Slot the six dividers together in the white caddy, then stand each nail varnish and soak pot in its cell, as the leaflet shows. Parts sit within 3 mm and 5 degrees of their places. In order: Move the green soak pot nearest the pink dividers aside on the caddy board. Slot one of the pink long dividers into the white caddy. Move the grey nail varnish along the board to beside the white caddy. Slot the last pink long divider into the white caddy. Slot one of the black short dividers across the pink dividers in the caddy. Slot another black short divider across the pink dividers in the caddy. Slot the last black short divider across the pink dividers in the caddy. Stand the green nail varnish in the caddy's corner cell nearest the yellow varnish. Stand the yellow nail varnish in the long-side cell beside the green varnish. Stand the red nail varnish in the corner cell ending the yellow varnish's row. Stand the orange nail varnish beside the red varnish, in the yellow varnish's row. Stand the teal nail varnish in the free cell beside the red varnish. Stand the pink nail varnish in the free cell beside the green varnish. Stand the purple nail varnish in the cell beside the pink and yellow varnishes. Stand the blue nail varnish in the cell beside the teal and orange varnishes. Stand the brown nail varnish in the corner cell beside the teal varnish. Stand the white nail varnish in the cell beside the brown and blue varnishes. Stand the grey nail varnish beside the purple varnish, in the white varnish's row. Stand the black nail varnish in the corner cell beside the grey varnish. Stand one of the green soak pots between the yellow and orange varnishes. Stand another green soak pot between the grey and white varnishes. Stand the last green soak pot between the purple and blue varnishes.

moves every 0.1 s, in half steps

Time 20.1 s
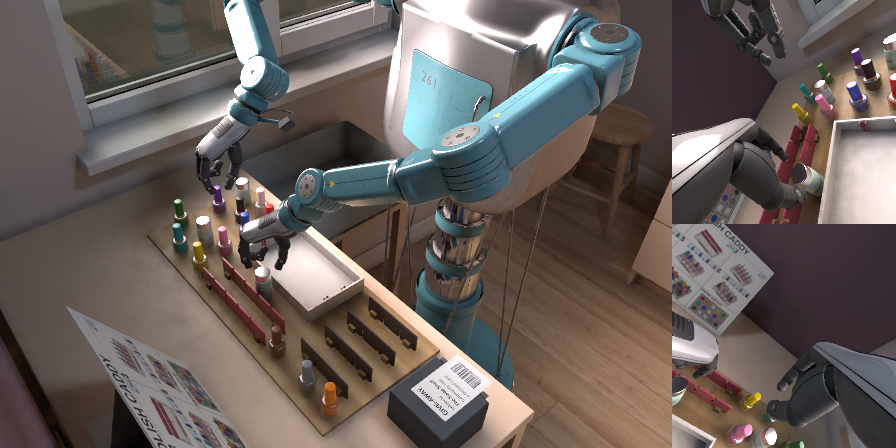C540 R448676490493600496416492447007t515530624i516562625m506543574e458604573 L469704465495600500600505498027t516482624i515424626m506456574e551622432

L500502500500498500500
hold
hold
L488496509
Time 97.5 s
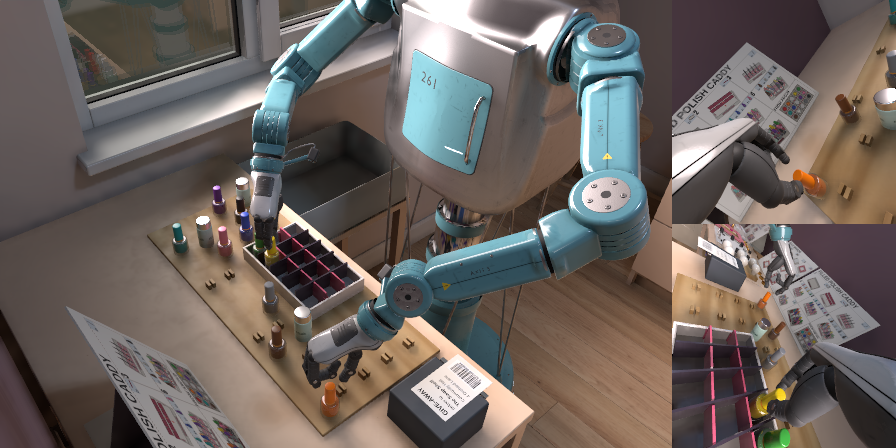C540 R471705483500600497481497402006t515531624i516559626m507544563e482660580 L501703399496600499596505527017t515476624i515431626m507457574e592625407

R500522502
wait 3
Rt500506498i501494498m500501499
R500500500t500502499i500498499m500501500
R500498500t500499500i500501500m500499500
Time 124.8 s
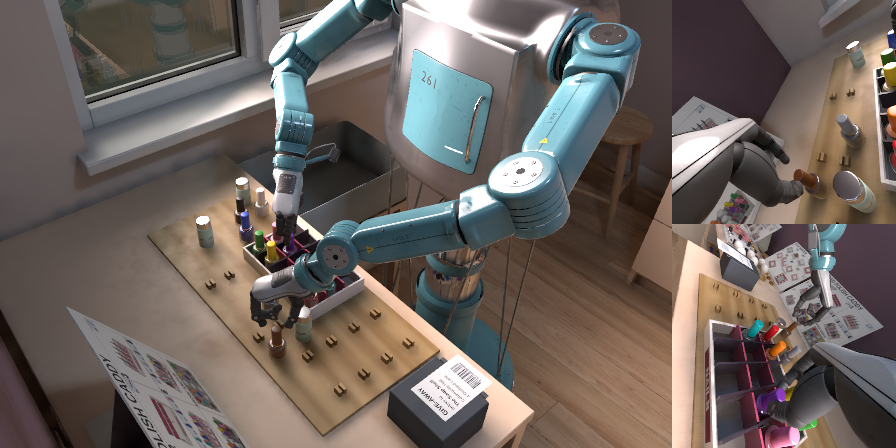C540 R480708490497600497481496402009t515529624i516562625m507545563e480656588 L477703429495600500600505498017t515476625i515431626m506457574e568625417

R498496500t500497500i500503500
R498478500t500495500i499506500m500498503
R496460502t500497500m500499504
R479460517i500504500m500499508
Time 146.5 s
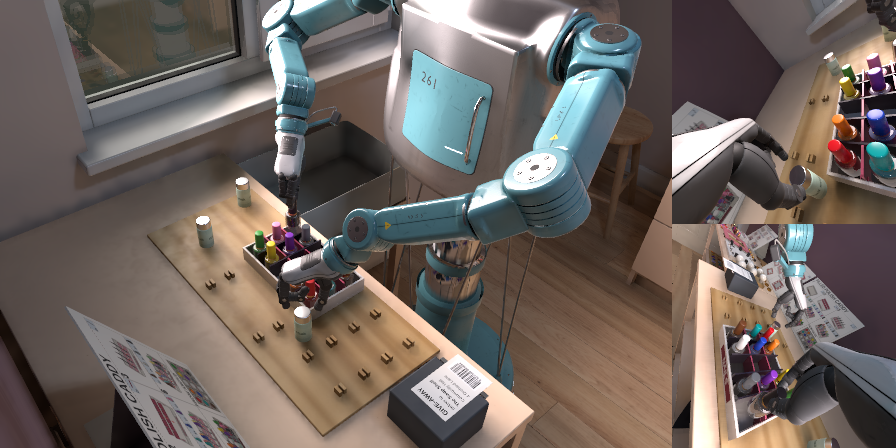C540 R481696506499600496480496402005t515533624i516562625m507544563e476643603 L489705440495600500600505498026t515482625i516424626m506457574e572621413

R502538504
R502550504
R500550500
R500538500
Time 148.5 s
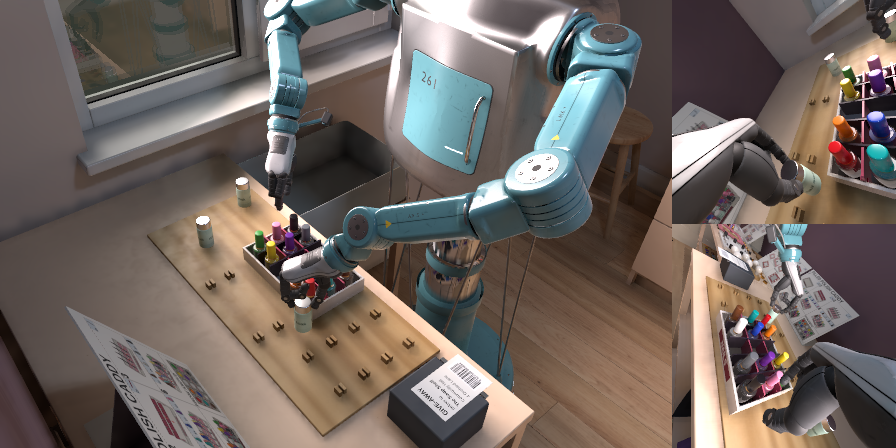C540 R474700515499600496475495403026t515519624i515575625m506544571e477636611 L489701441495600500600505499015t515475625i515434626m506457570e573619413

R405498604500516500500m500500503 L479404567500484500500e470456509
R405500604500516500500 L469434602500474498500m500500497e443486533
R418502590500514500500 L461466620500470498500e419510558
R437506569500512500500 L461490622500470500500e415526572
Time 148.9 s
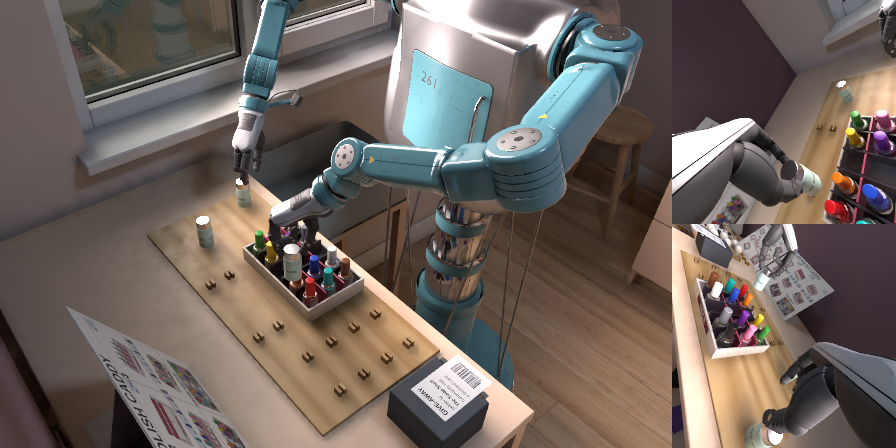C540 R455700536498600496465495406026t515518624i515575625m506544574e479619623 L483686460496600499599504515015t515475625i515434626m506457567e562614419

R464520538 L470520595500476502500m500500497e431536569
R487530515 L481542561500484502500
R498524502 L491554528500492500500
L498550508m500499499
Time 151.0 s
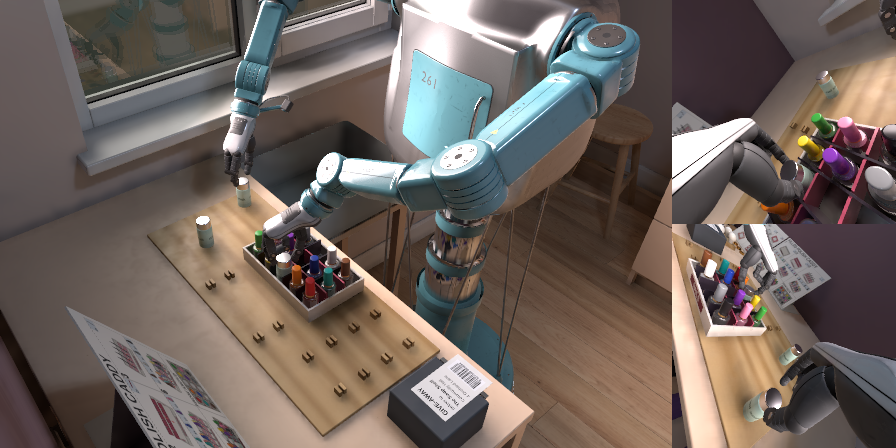C540 R450707541498600496462495407021t515522624i515573625m506544574e479621622 L478709475496600500596503528016t515475625i515434626m506456563e552632435

R500520500t500504500i500495500 Lt500501500i500498500
R498510500i500495500 Lt499502500i500498500
R500504500t500503500i500495500 L500496500t500503500i500497500
Rt500504500i500495500 L500482500t500508500i500491500m500501504
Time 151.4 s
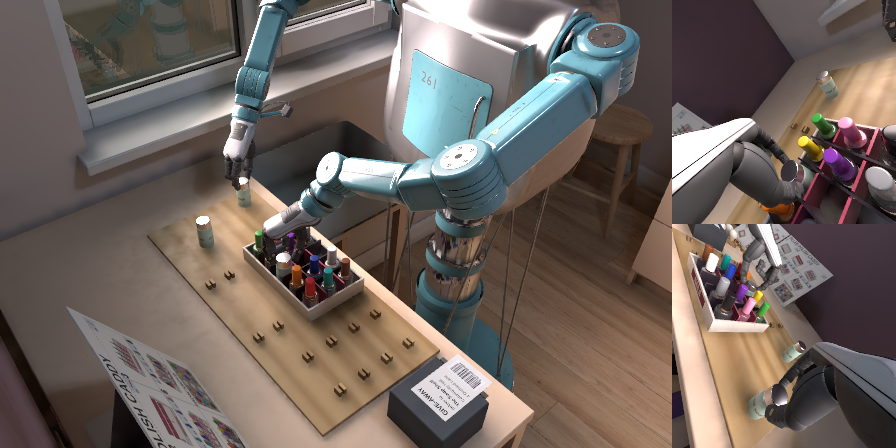C540 R450710541498600496462495408016t515525624i515568625m507544574e479623622 L478708475496600500596504528019t515478625i515431626m506456563e552632435

R500496500t500501500i500498500 L502462498t500506500m500501507
R500480498t500505499i501494499m500500498 L514430489m500501507e507454468
R504454494t501507498i502492498m500500497 L531410477500502498500m500500506e522438449
R521418475i501493498m500500497 L556420455500506498500m500500504e547440432
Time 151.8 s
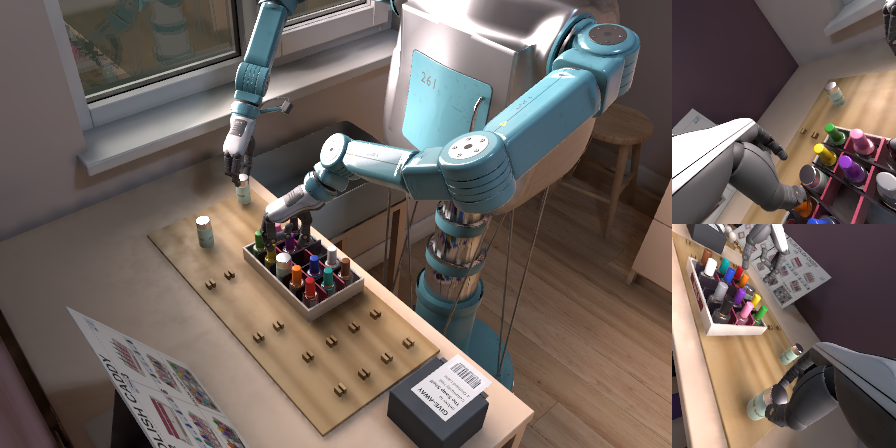C540 R450706541498600496462495407015t515526624i515567626m507544573e479620623 L481695472497600500596503527029t515483625i515423626m506457571e554623428

R542394452500496500500t501509498i501491498m500500497 L579446438500506498500m500500503e571450423
R565404427500492500500m500500497 L597474428502506496500e591466422
R580432408500490500500m500500497 L601492423502508496500e603476429
R588466400500488500500m500500497 L599502423500508496500e607480439
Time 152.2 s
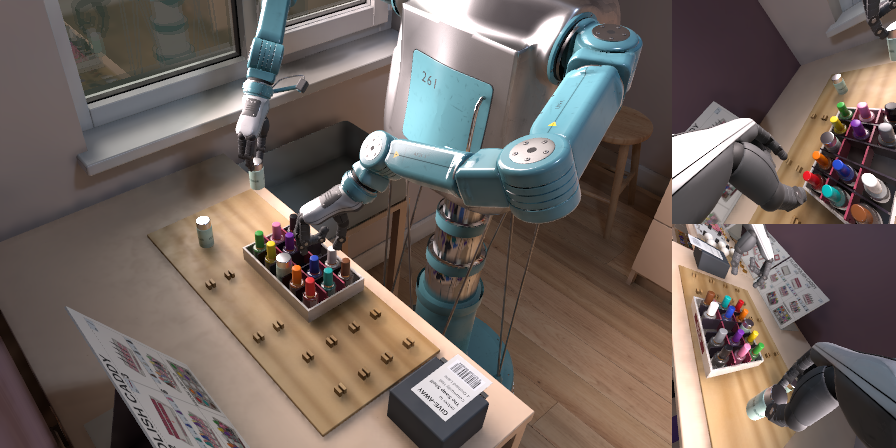C540 R460688529498600496466495406014t515526624i515566626m507544569e478619621 L497688460498600500597502523029t515484625i515423626m506457574e572615412

R590488398500488500500 L593502428500508496500e608480451
R590500398500488500500m500500497 L575502443e591484466
R588500398500488500500 L554502460500504498500
R586500400500490498500m500500497 L527504479
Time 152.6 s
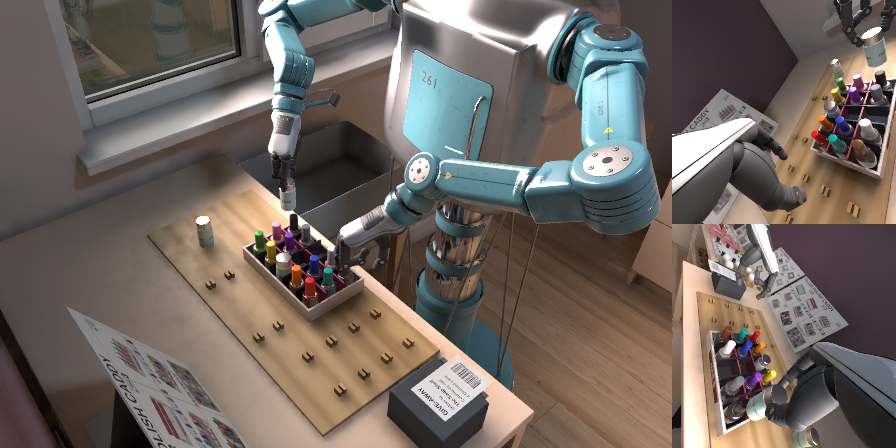C540 R481686505498600496475495403014t515526624i515566626m507544566e473640602 L515688446499600500598501518029t515484625i515423626m506457574e591612405

R582504406500490498500 L510506492
R563522429500492500500e510552411 L502506500
R542542454500494500500m500501498e516536447 L500504500
R519552479e517526481
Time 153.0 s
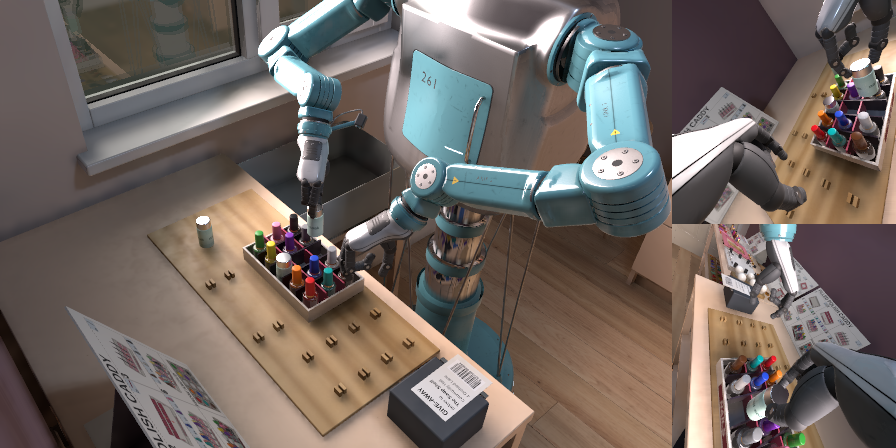C540 R494690489499600496480496402014t515526624i515566626m507544563e475652584 L517689444500600500598500518029t515484625i515423626m506457574e592613404

R506550494e516518501
R500532500
hold
hold
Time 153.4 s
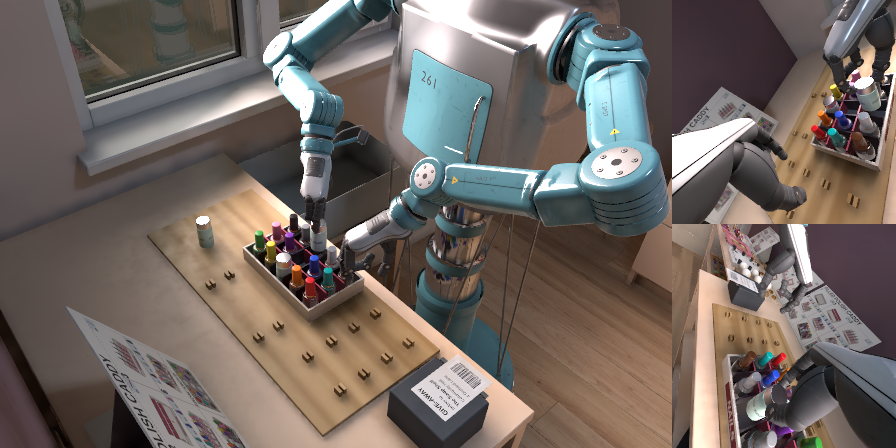C540 R495697488499600496481496402015t515526624i515566626m507545562e477654584 L517689445500600500598500518029t515484625i515423626m506457574e592613404

hold
hold
R500518500498500500500
R502536500
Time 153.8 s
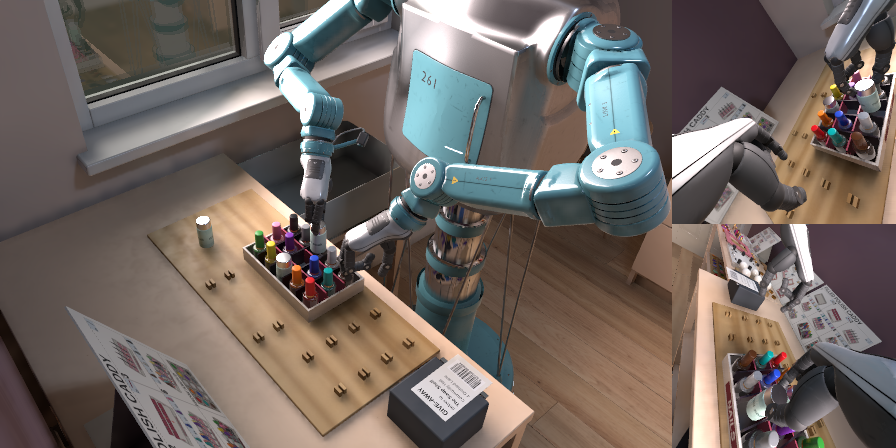C540 R495699488499600495481495402015t515526624i515566626m507545562e478655584 L517689444500600500598500518029t515484625i515423626m506457574e592613404

R502550502498500500500
R500552500
R500538500
R500520500
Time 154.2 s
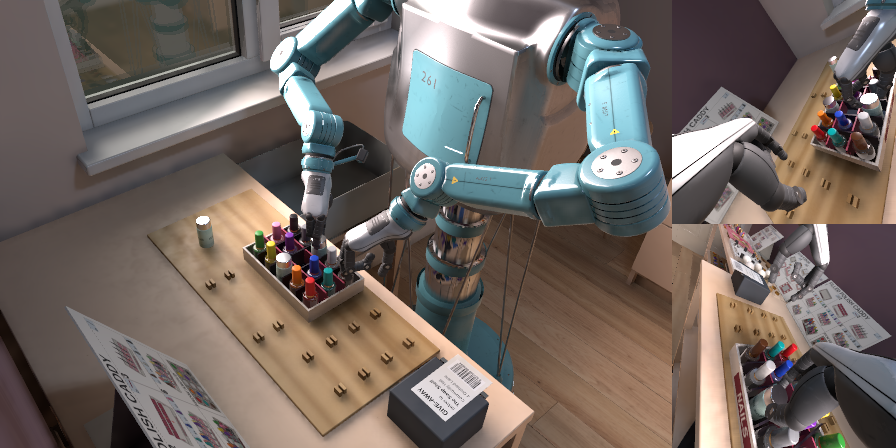C540 R495708488499600494481494402015t515526624i515566626m507545562e481658585 L517689445500600500598500518029t515484625i515423626m506457574e592613404

R500508500
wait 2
R500500500t500504499i500496499
Rt500499500i500499500
Ri500501500
R500498500t500499500i500502500
Rt500498500i500502500
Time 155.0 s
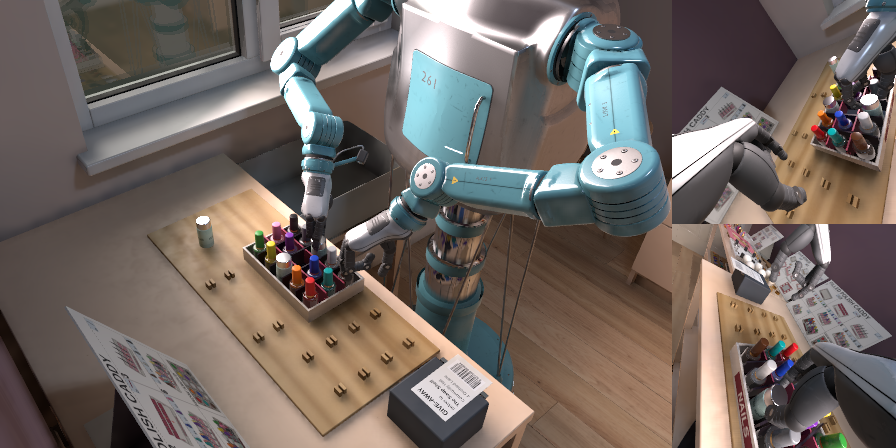C540 R495709488499600494481494402017t515524624i515568626m507545562e481658585 L517689445500600500598500518029t515484625i515423626m506457574e592613404

R500496500t500497500i500503500
R500480500t500493500i500507500m500499504
R496462500t500496500m500498507
R480454505t500497500m500499508
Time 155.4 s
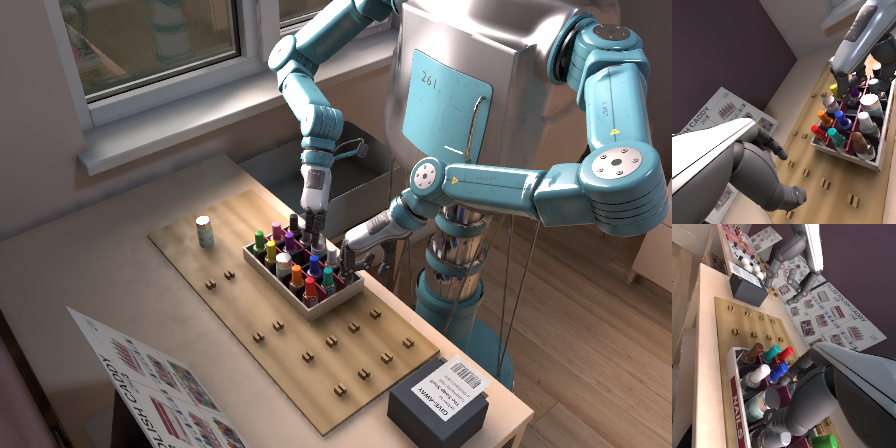C540 R495703488499600494481494402025t515519624i515575626m507543567e480657585 L517689445500600500598500518029t515484625i515423626m506457574e592613404

R458458510500502500500m500499507
R427474519500504500500m499500505
R399490527500504500500
R381498531502506500500m500501502
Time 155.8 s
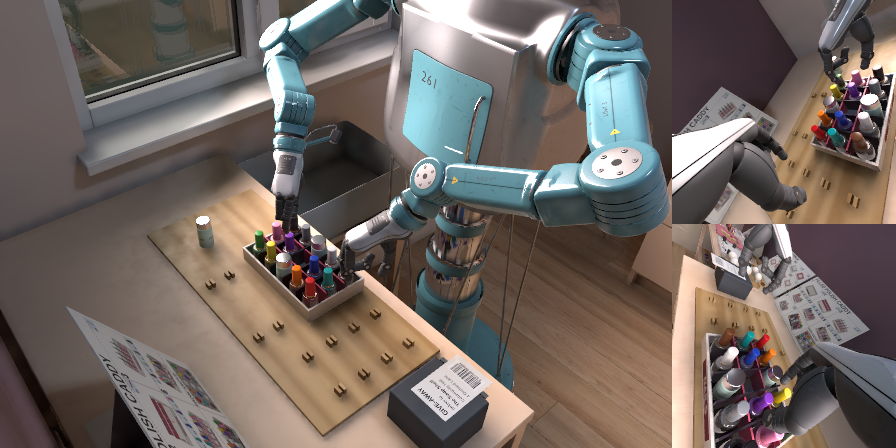C540 R478699493499600495478494403026t515518624i515576626m506543573e475649591 L517689445500600500598500518029t515484625i515423626m506457574e592613404

R377498532502506500500
R375498532500506500500e477452525
R375500534500506500500
R377500534500506502500
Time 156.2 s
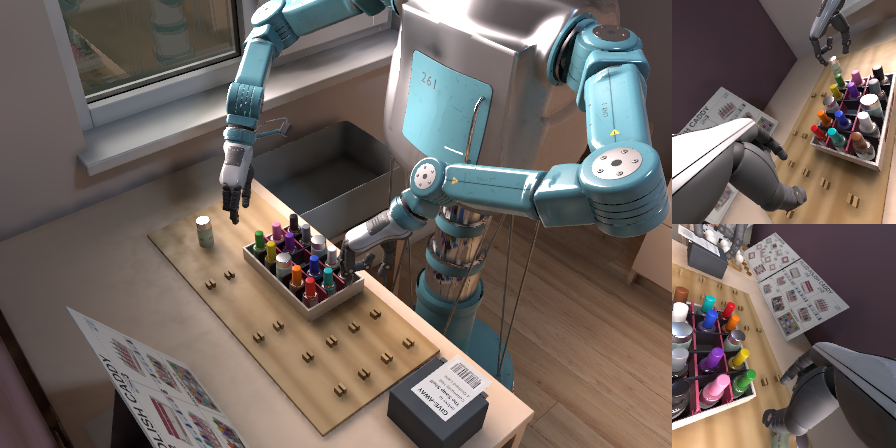C540 R451698500499600495474495404026t515518624i515576626m507544574e470639596 L517689445500600500598500518029t515484625i515423626m506457574e592613404

R383500531500506502500
R405506524
R433514519500504500500
R464526510 L500500500
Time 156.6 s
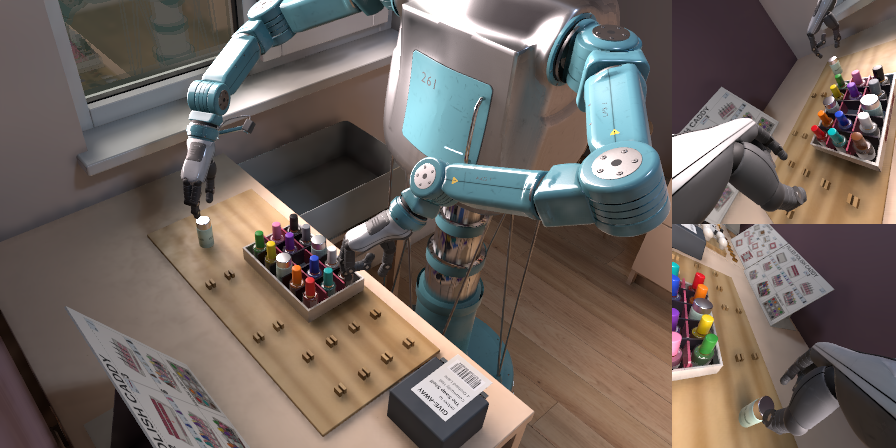C540 R433700505498600495471495404026t515518624i515576626m507544574e468637595 L517689444500600500598500518029t515484625i515423626m506457574e592613404

R488532503
R500526500
hold
hold
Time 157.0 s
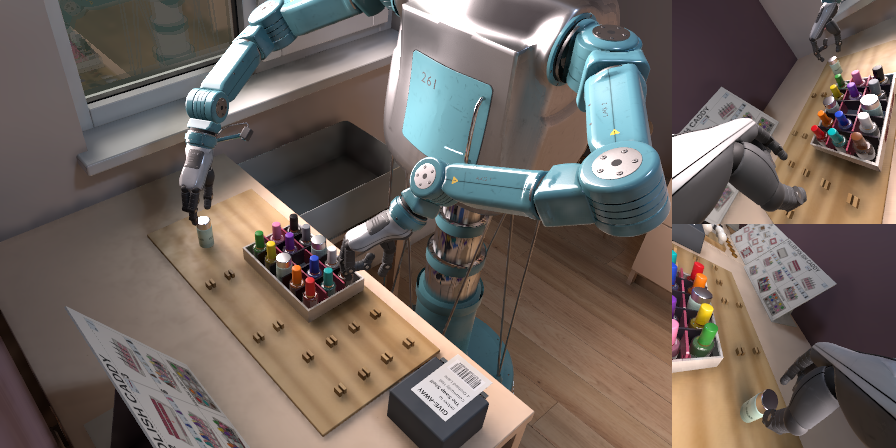C540 R433704505498600495471495404026t515518624i515576626m507544574e469638594 L517689445500600500598500518029t515484625i515423626m506457574e592613404

hold
R500516500t500505500i500494500
R500530500502500500500
R502530500i500494500
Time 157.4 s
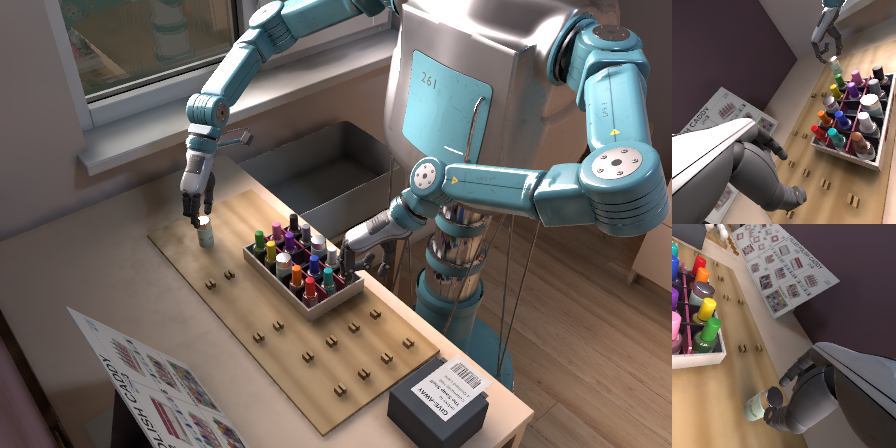C540 R433708505498600496471496404020t515522624i515571626m507544574e469640593 L517689445500600500598500518029t515484625i515423626m506457574e592613404

R500520500t500504500i500493500
Ri500494500
Rt500504500i500493499
Rt500501500i500496499
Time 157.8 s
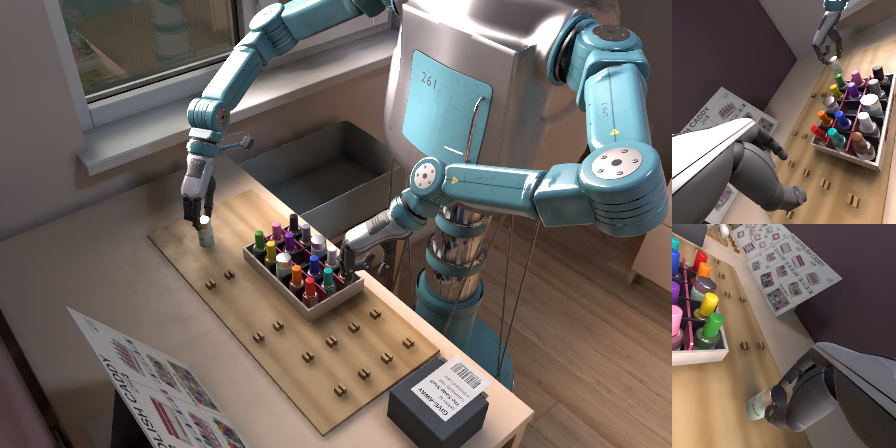C540 R433710505498600496471496404016t515524625i515566626m507544574e470641592 L517689445500600500598500518029t515484625i515423626m506457574e592613404

R500498500t501505499i501493498m500500498
R500482500t501508498i502492498m500500497
R504460498m500500497
R524426491500496500500t500509498i501492498m500500497
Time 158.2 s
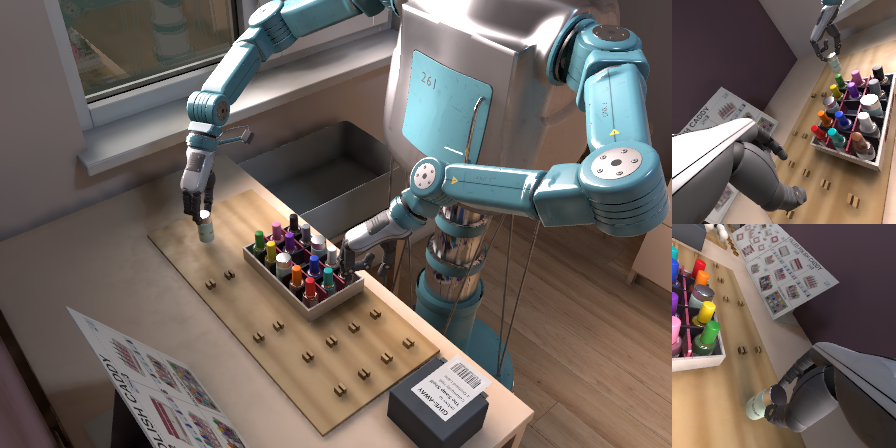C540 R434704505498600496471496404015t515524624i516565625m507544571e469639593 L517689445500600500598500518029t515484625i515423626m506457574e592613404

R547400480500492500500m500500497
R576402465500488500500m500500497
R600426455500484500500m500500497e490482492
R614458451500482498500
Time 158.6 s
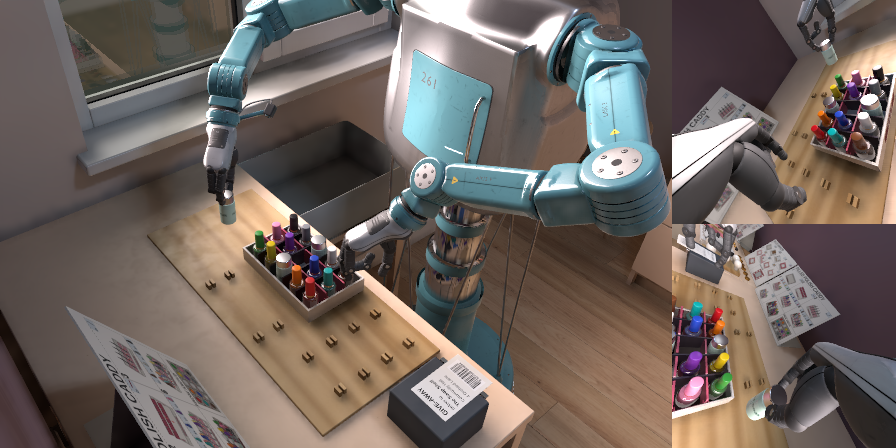C540 R451686497498600496481495402015t515524624i515565625m507544568e467634595 L517689445500600500598500518029t515484625i515423626m506457574e592613404

R616484449500480498500m500500497
R618498449500480498500
R616500451500482500500m500500497
R606500455500484500500
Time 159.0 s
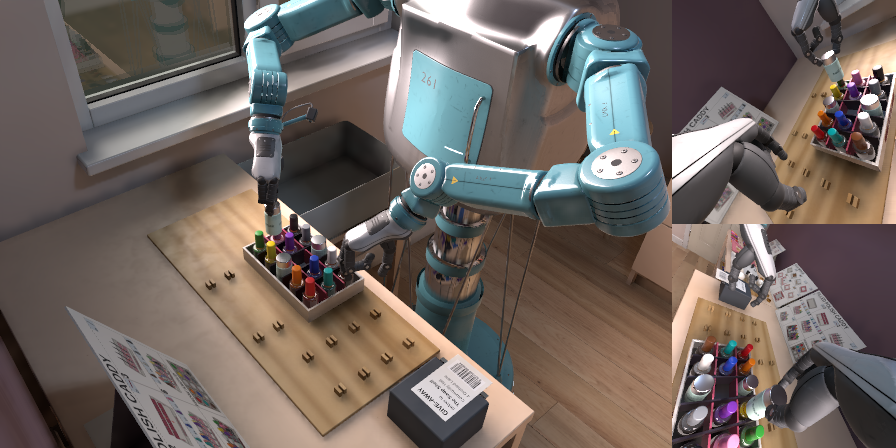C540 R475685486499600496494496400015t515524624i515565625m507544564e467639586 L517689445500600500598500518029t515484625i515423626m506457574e592613404

R590506462500484498500
R559526473500490498500m500501499
R531546487500494500500
R512552495
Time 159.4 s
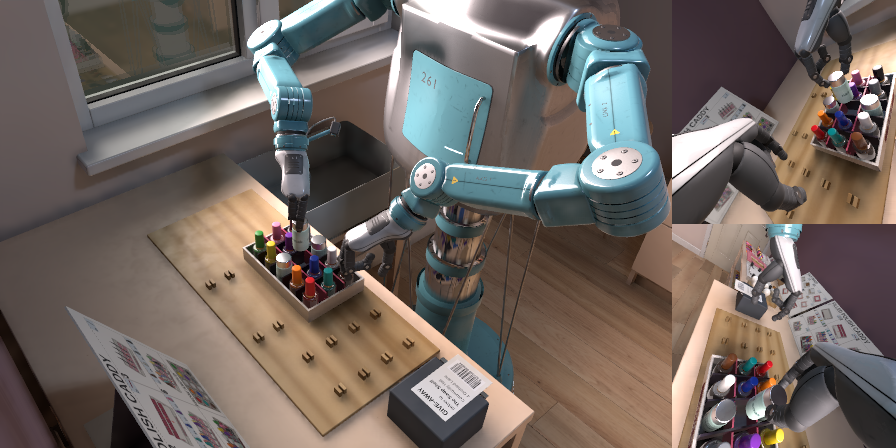C540 R487692482499600496501496400016t515524624i515565625m507545563e469645578 L517689445500600500598500518029t515484625i515423626m506457574e592613404

R502546500
R500528500
hold
hold
hold
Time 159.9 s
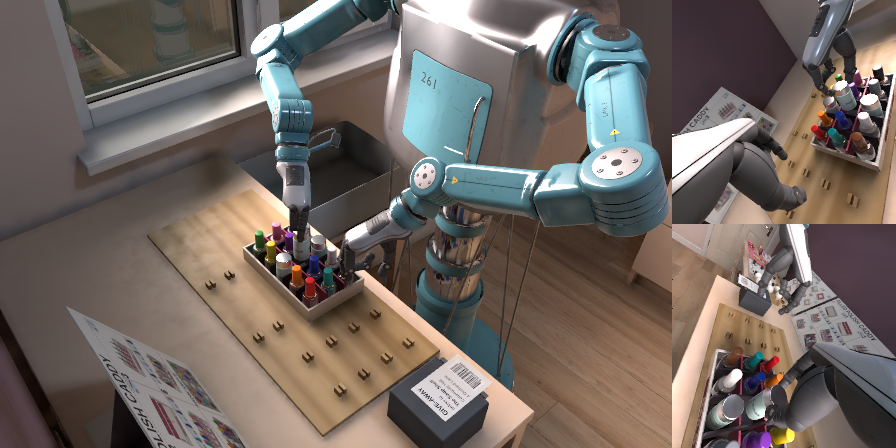C540 R487697482499600496501496400016t515524624i515565625m507545563e471648579 L517689445500600500598500518029t515484625i515423626m506457574e592613404

R500518500500500502500
R502538498500500506500
R502552498
R500552500
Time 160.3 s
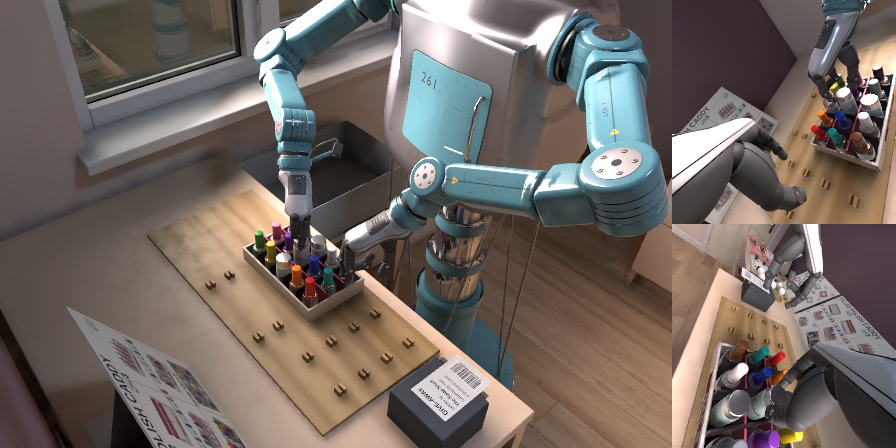C540 R487703481497600496501496400016t515524624i515565625m507545563e473651578 L517689445500600500598500518029t515484625i515423626m506457574e592613404

R500540500
R500520500
R500508500
hold
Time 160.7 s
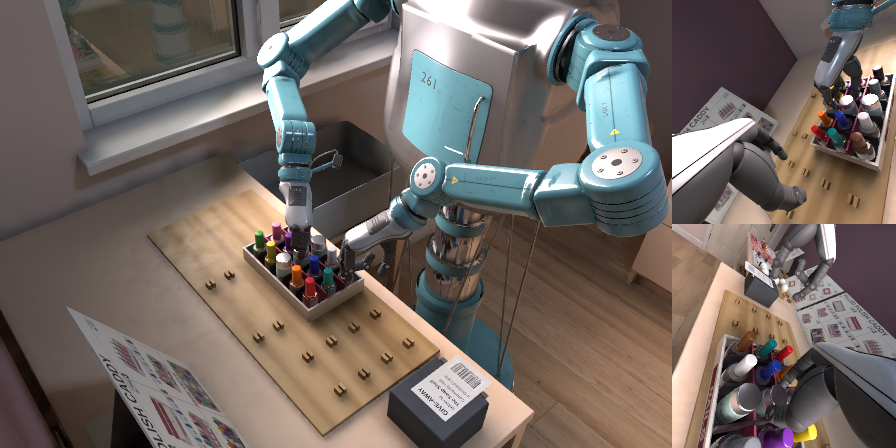C540 R487709481497600496501496400015t514525624i515565625m507545563e475653578 L517689445500600500598500518029t515484625i515423626m506457574e592613404

hold
R500502502t502506499i501494499
Rt500502500i500498500
Rt500499500i500501500
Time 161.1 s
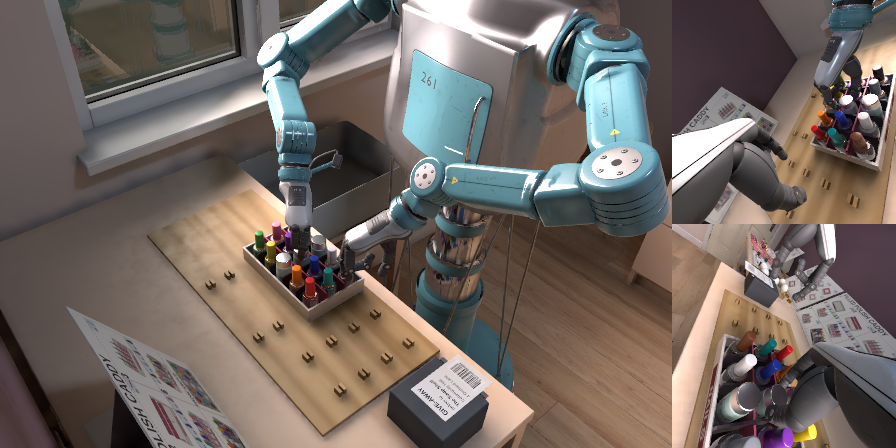C540 R487709481497600496501496400016t514524624i515566626m507545563e475653578 L517689445500600500598500518029t515484625i515423626m506457574e592613404

Ri500501500
R500500500t500498500i500502500
R500496500t500497500i500502500
R500480500t500494500i500507500m500499502e492488498
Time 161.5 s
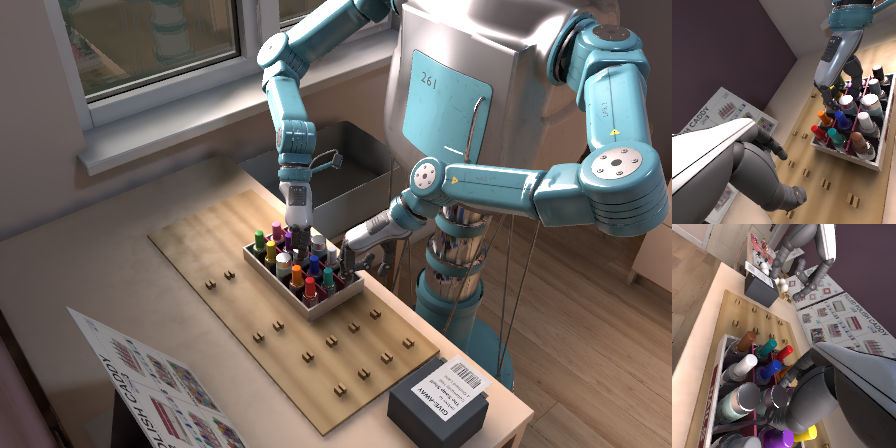C540 R487708481497600496501496400020t514522624i515569626m507545563e475653578 L517689445500600500598500518029t515484625i515423626m506457574e592613404

R498460500t500489500i500512500m500499505e486480501
R490432510t501490500i500512500m500498507e478466511
R481408525t501494500m499499507
R464404552m499500506
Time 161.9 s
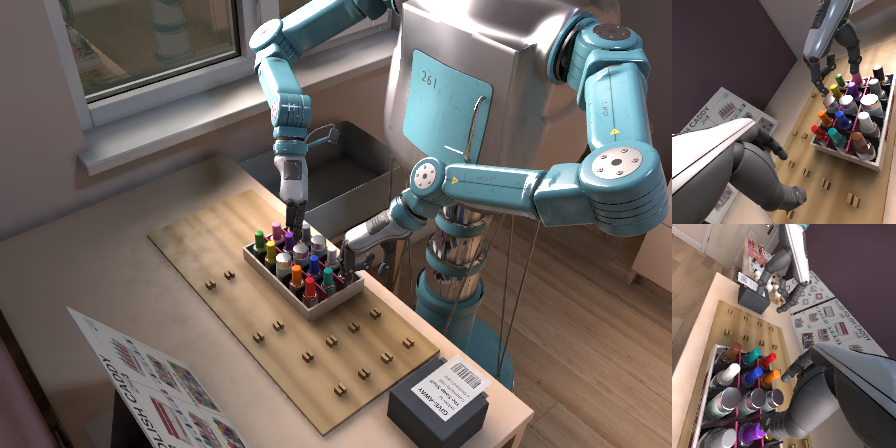C540 R484693485497600496501496400035t515512624i515581626m506543571e470646581 L517689444500600500598500518029t515484625i515423626m506457574e592612404

R447418576
R436446591
R434474595m500500501
R434492593
